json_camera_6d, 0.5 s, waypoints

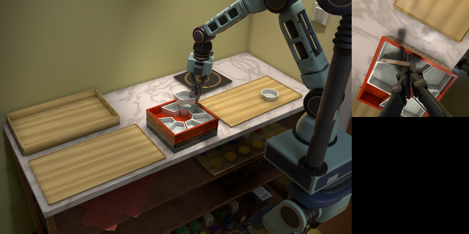R 84 -87 1633, -8 80 59, 97 20 -14, 2. Base. Camera 1830, 1 -82 -58
{"arm": {"position": [0.084, -0.087, 1.633], "rotation": [0.234, -0.558, 0.796, 0.969, 0.202, -0.143], "gripper": 0.002}, "base": [0.000, 0.000, 0.000]}

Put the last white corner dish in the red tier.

{"arm": {"position": [-0.010, -0.054, 1.603], "rotation": [0.198, -0.561, 0.804, 0.975, 0.194, -0.105], "gripper": 0.000}, "base": [0.000, 0.000, 0.000]}
